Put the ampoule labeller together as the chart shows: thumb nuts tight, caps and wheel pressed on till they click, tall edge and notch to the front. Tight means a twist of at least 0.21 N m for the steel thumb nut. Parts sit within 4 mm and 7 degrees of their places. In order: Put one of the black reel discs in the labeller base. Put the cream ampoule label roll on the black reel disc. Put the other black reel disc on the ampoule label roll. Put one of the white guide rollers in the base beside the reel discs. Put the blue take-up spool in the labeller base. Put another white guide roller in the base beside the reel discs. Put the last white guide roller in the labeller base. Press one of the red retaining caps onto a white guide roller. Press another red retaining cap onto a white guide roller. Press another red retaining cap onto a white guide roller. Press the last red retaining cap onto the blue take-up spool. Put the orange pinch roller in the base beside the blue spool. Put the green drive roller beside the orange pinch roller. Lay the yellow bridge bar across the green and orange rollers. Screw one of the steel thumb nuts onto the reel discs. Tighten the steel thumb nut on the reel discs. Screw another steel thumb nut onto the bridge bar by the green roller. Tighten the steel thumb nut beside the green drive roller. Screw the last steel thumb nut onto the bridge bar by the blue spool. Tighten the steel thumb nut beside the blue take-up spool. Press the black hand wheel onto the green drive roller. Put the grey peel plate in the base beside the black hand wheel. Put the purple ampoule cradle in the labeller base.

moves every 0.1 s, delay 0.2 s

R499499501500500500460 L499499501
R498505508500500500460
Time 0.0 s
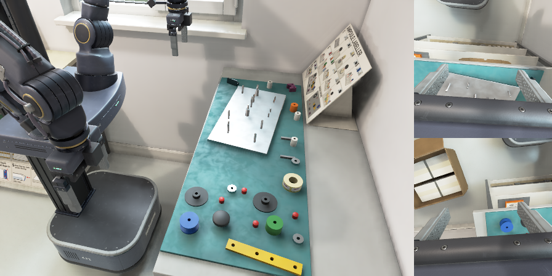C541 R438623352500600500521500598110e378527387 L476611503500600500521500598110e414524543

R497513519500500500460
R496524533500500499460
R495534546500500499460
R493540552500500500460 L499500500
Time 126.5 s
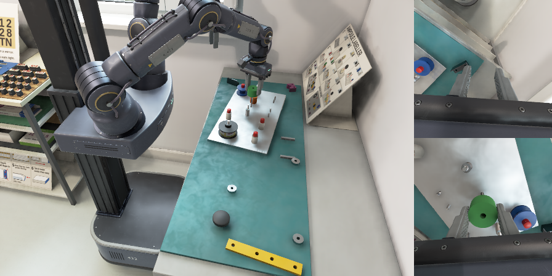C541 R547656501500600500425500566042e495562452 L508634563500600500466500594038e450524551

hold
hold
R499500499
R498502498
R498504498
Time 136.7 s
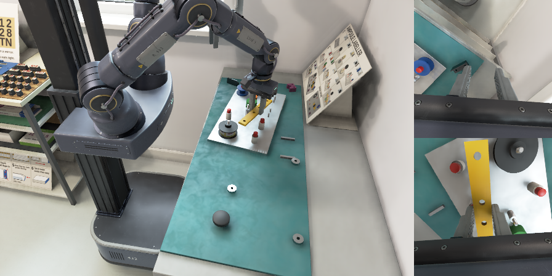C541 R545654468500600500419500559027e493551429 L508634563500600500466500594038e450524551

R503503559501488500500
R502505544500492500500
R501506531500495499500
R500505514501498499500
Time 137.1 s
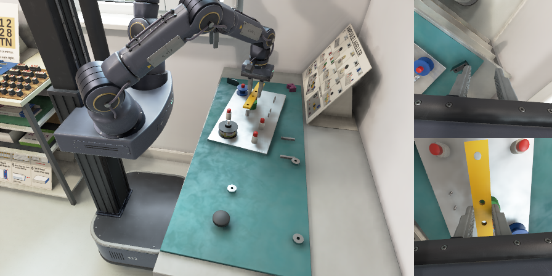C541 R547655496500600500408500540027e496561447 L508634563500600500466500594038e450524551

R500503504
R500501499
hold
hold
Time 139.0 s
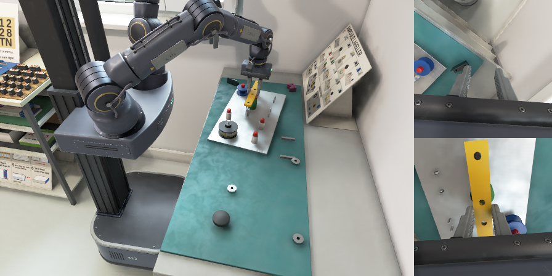C541 R548659504500600500407500536027e498567453 L508634563500600500466500594038e450524551

hold
R499501500
R499503500
hold
R499501499
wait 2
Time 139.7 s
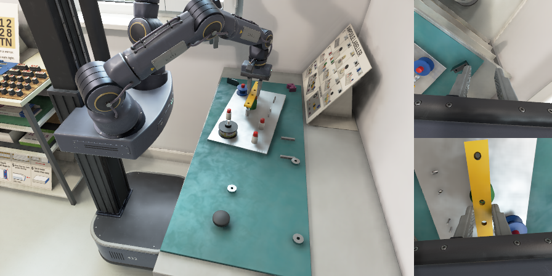C541 R548660504500600500406500535027e498568453 L508634563500600500466500594038e450524551

hold
R498504499
R498509499
R499510499
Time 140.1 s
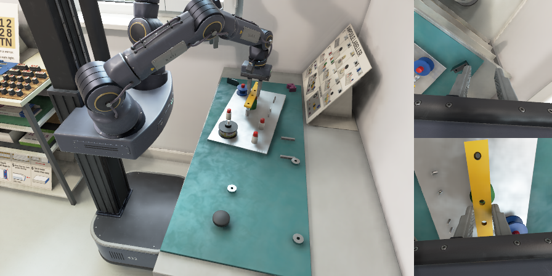C541 R548660504500600500406500535027e498568453 L508634563500600500466500594038e450524551

R500507500500500500514
R499503499500500500507
hold
R499499499
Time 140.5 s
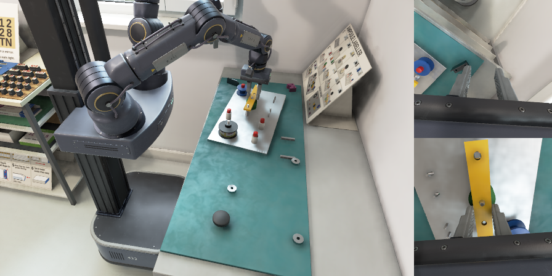C541 R548665504500600500406500535027e499570454 L508634563500600500466500594038e450524551

hold
hold
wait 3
R500490495500499500504
R503482488
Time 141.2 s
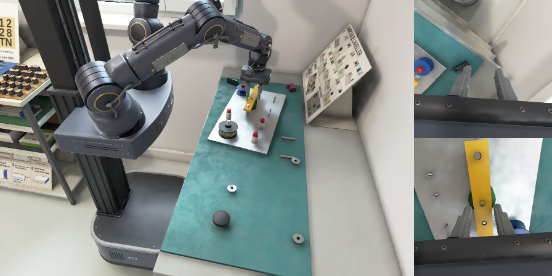C541 R548665504500600500406500535034e499570454 L508634563500600500466500594038e450524551

R510479469500497499500
R516484451500495500500
R520489439500493500500
R521493436500492500500
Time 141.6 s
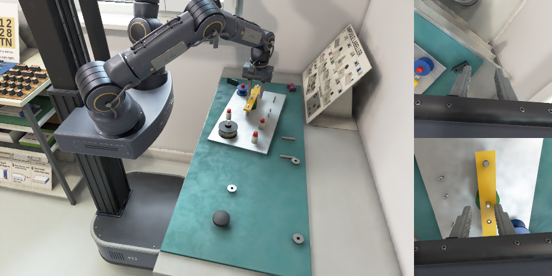C541 R550659498500600500406500533038e498566449 L508634563500600500466500594038e450524551

R521496434500492500500
R521499435500492500500
R521502436500491500500
R521504435500491499500
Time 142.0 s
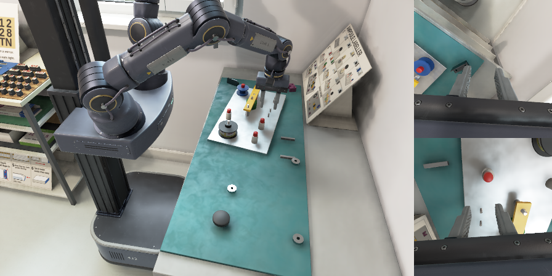C541 R559656472500600500403500523038e501563432 L508634563500600500466500594038e450524551

R521507434500491499500
R521510435500492500500
R519515440499493500500
R517519449499495499500
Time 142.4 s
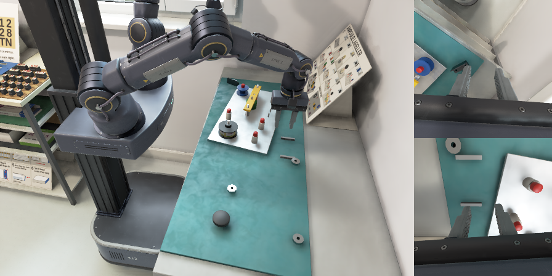C541 R568658445500600501400500510038e502566416 L508634563500600500466500594038e450524551

R511520465500496499500
R505518481
R501510493
R500503499
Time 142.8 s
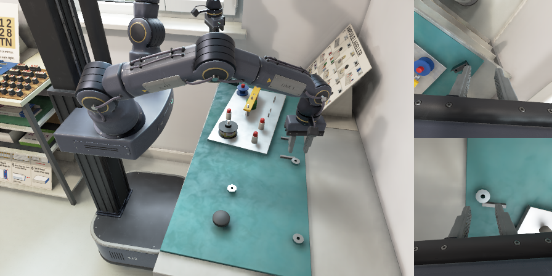C541 R575666423500600500400500501038e505575407 L508634563500600500466500594038e449524551

hold
R499499500
R499501500
R498507500
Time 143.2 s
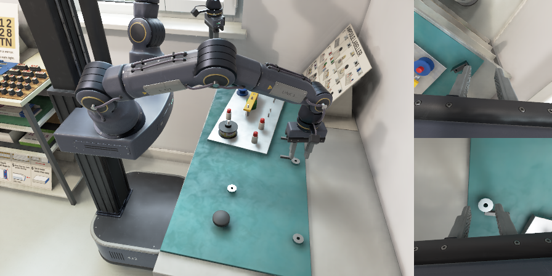C541 R576669422500600500400500501038e506578406 L508634563500600500466500594038e449524551

R496515500
R496516500
R498513500
R499507499
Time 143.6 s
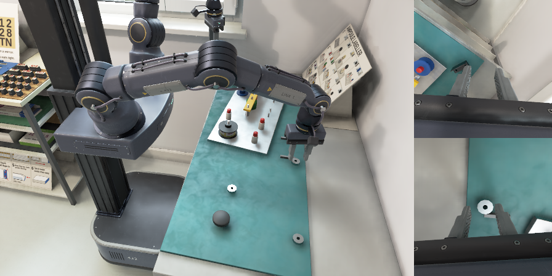C541 R575672422500600500400500501038e506579406 L508634563500600500466500594038e449524551

hold
hold
R499499500500500500462
hold
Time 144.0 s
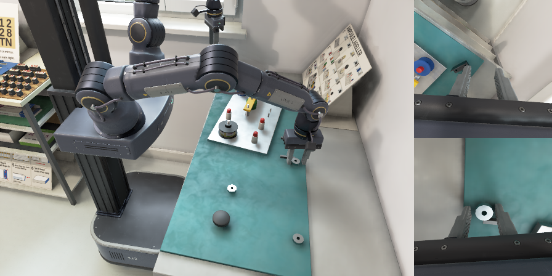C541 R575676422500600500400500501038e507581406 L508634563500600500466500594038e449524551

R499500500
hold
hold
hold
hold
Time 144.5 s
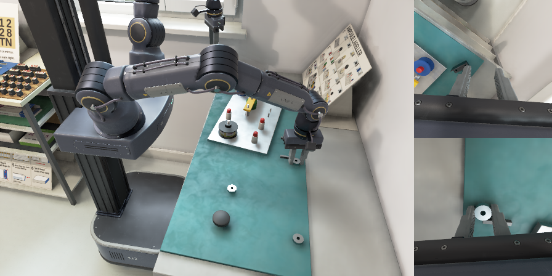C541 R575676422500600500400500501025e507581407 L508634563500600500466500594038e449524551

hold
R497488501
R492477504
R479468513
R465467522
R456471528
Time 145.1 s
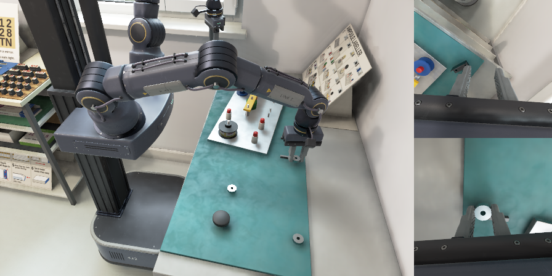C541 R574671422500600500400500501025e505577406 L508634563500600500466500594038e449524551

R452477531e478461502
R449481532
R449484532
R448487533
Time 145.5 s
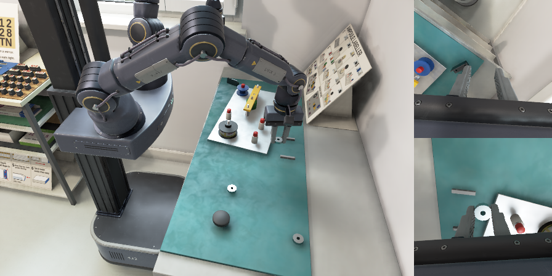C541 R557660433501600500400501501025e496558407 L508634563500600500466500594038e450524551

R448490533
R450493532
R455497528
R466502521500500501500
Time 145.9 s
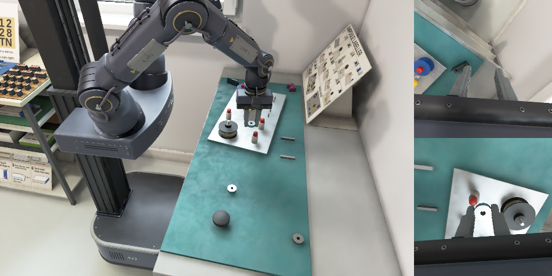C541 R535654448501600500400501501025e487545411 L508634563500600500466500594038e450524551

R478506513
R489506506
R496504501
hold
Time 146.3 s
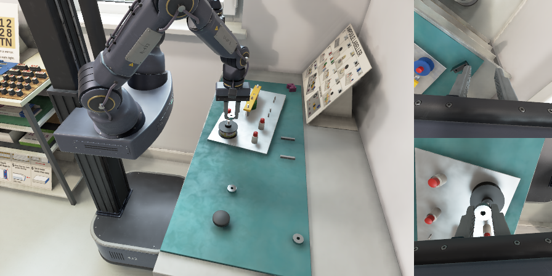C541 R521655457500600500400500501025e483541416 L508634563500600500466500594038e450524551

hold
hold
R499501500
R498502500
